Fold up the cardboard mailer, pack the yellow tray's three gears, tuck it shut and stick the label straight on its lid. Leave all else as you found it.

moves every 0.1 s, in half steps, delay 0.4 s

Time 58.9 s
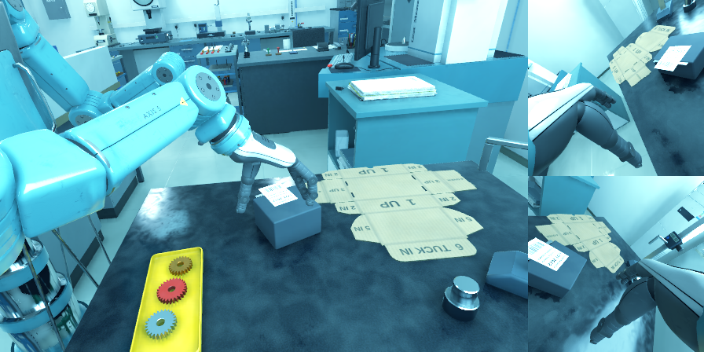C529 R495578361500600500598500519096t515488623i521606624m504606625e439530290 L461584452500600500402500481096t515512623i521394624m504394625e370561462

hold
B499503497
B498511491
B496522482
B493533473
B491543465
B490551459
B490556454
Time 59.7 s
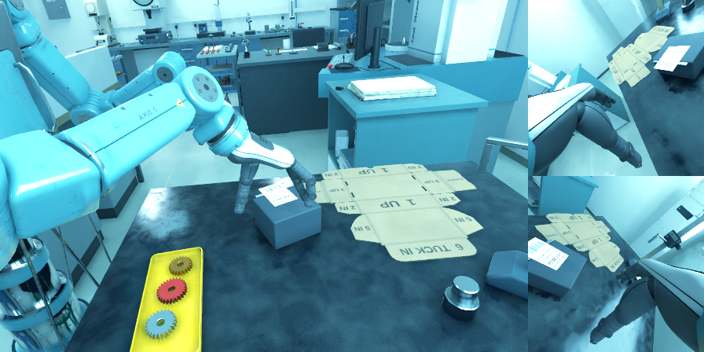C529 R494578361500600500599500517096t515488623i521606624m504606625e437530291 L461583452500600500401500483096t515512623i521394624m504394625e371561464

B489560450
B489563447
B489564447
B489562449
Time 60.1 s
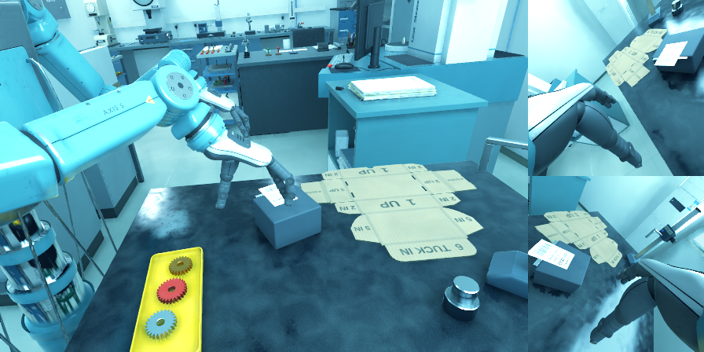C529 R485578365500600500600500506096t515488623i521606624m504606625e422530300 L462583459500600500400500494096t515512623i521394624m504394625e374561479

B490559452
B491553456
B491546462
B492537469
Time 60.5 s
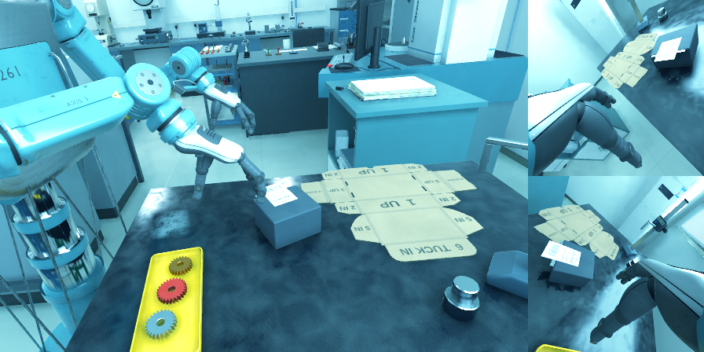C529 R473578371500600500599500489096t515488623i521606624m504606625e400530317 L466583467500600500401500511096t515512623i521394624m504394625e381561501

B495528477
B497517485
B499507493
B500505493
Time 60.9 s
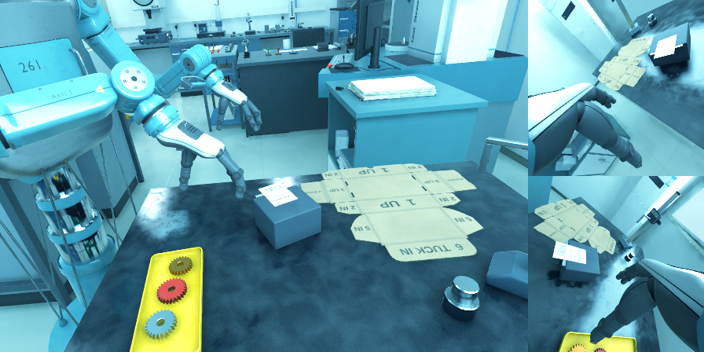C529 R464578377500600500597500477096t515488623i521606624m504606625e385530334 L470584474500600500403500523096t515512623i521394624m504394625e391561519

B500512485
B500523473
B501533461
B502541451
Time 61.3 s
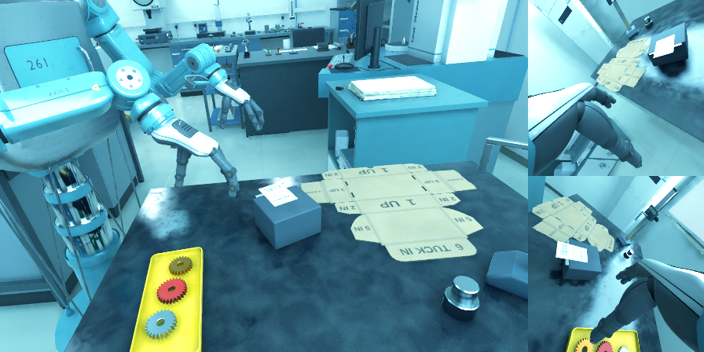C529 R462578379500600500596500473096t515488623i521606624m504606625e380530341 L472584475500600500404500527096t515512623i521394624m504394625e395561525

B503547443
B503553436
B504558430
B504561426
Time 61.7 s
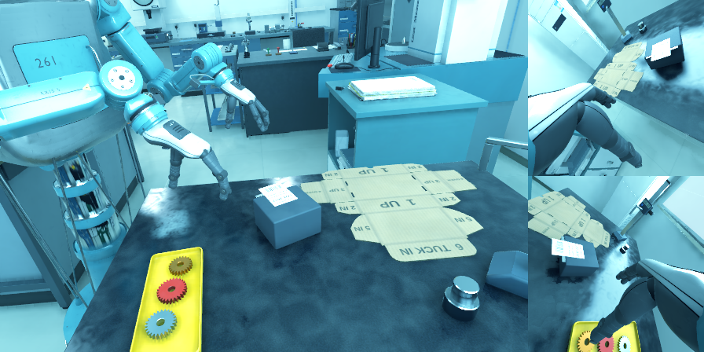C529 R458578378500600500593500464096t515488623i521606624m504606625e374530346 L477583473500600500407500536096t515512623i521394624m504394625e404561529

B505562424
B505562424
B505561425
B504558429
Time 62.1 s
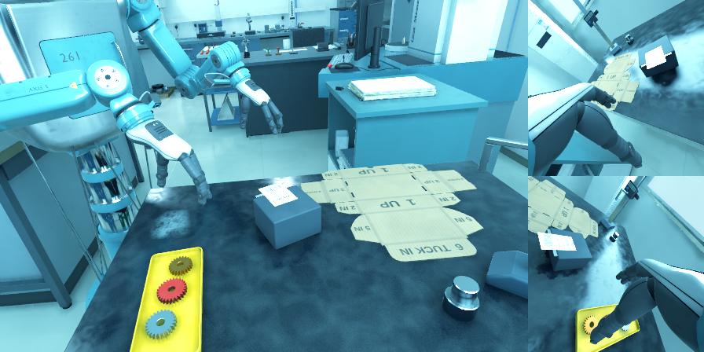C529 R450578378500600500584500445096t515488623i521606624m504606625e361530363 L487583467500600500416500555096t515512623i521394624m504394625e426561536

B504554434
B503548441
B502541448
B502534458
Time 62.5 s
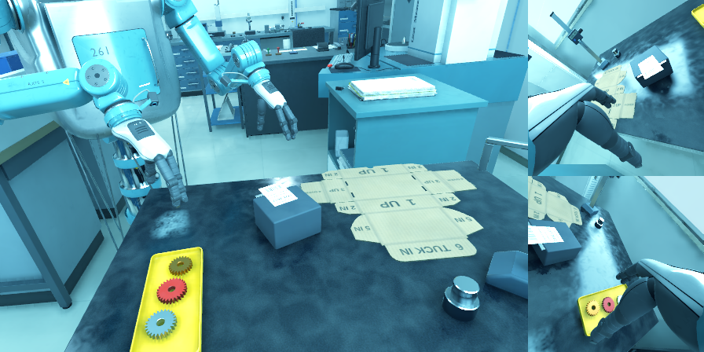C529 R441578379500600500569500427096t515488623i521606624m504606625e351530386 L498584458500600500431500573096t515512623i521394624m504394625e455561539

B501526468
B500517479
B500508491
B501504497
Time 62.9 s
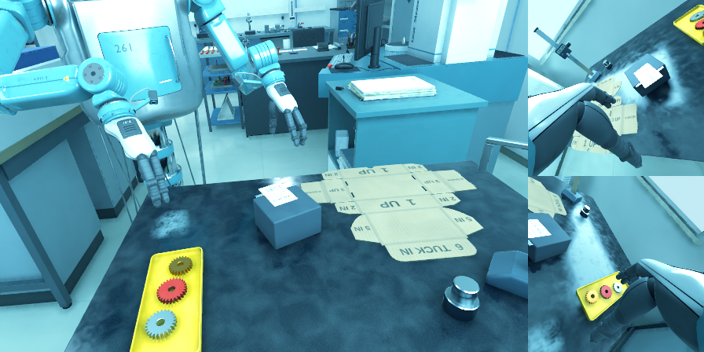C529 R434578382500600500555500416096t515488623i521606624m504606625e347530405 L504584449500600500445500584096t515512623i521394624m504394625e477561536

B502508497
B504518493
B506527488
B508535484
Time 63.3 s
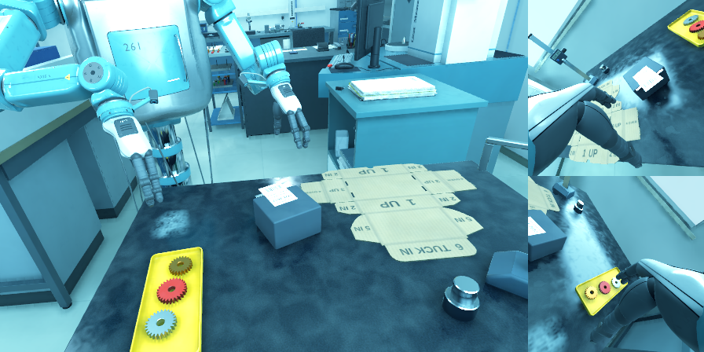C529 R433578383500600500550500414096t515488623i521606624m504606625e347530413 L506584446500600500450500586096t515512623i521394624m504394625e485561534

B509541482
B511547479
B512553476
B513557474
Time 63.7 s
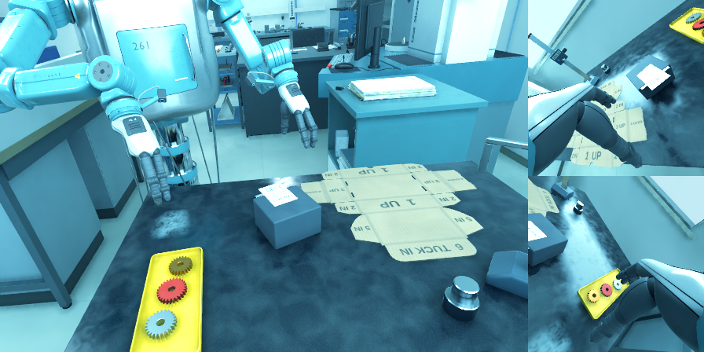C529 R437578385500600500548500412096t515488623i521606624m504606625e351530416 L513583446500600500452500588096t515512623i521394624m504394625e493561534

B514561473
B515564472
B516566471
B517567470
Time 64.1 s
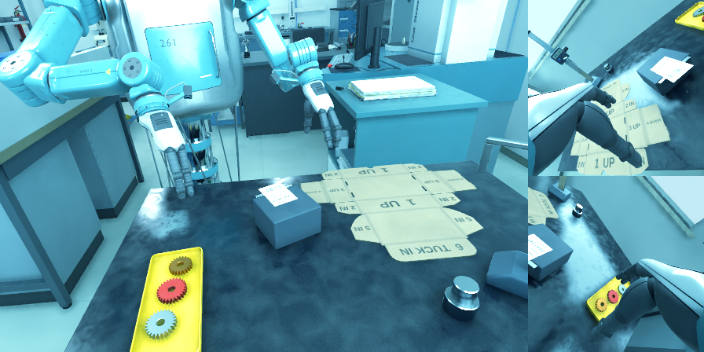C529 R449578388500600500542500409096t515488623i521606624m504606625e365530425 L529583444500600500458500591096t515512623i521394624m504394625e513561534

B516566470
B516565470
B515563471
B514561473
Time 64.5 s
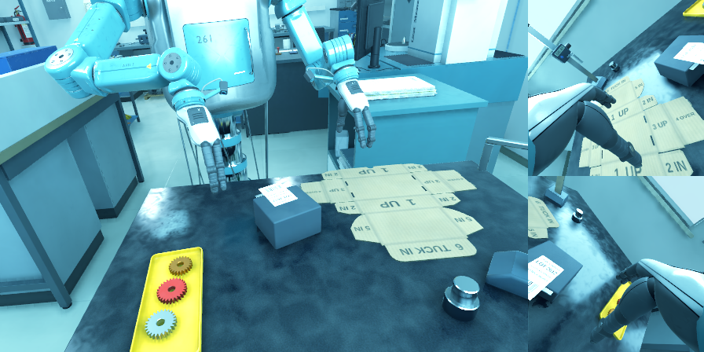C529 R466578392500600500534500406096t515488623i521606624m504606625e385530436 L550583440500600500466500594096t515512623i521394624m504394625e542561532

B513557475
B513552477
B511546479
B509539482
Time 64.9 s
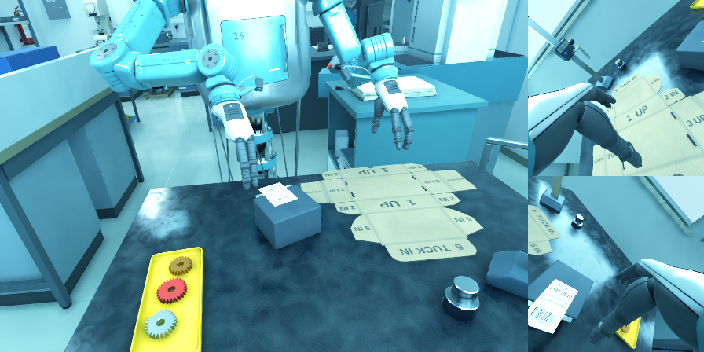C529 R483578394500600500525500403096t515488623i521606624m504606625e406530445 L571584434500600500475500597096t515512623i521394624m504394625e572561526

B507533485
B506526489
B504518492
B502509496
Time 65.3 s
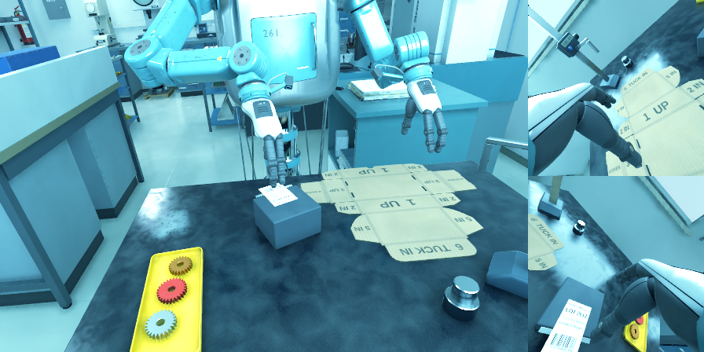C529 R496578394500600500518500402096t515488623i521606624m504606625e424530451 L587584429500600500482500598096t515512623i521394624m504394625e595561520

hold
hold
hold
hold
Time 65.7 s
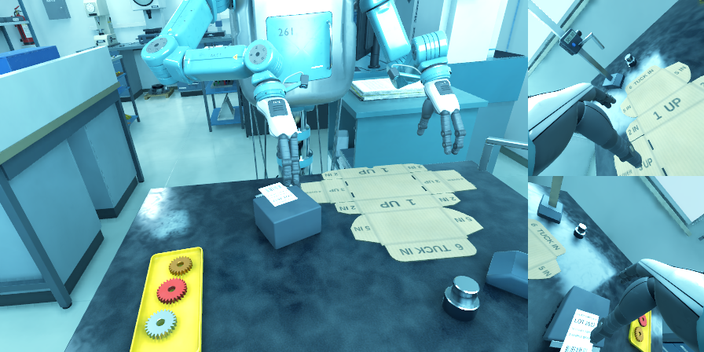C529 R502578394500600500515500401096t515488623i521606624m504606625e433530453 L594584426500600500485500599096t515512623i521394624m504394625e607561516

hold
hold
hold
R500498500
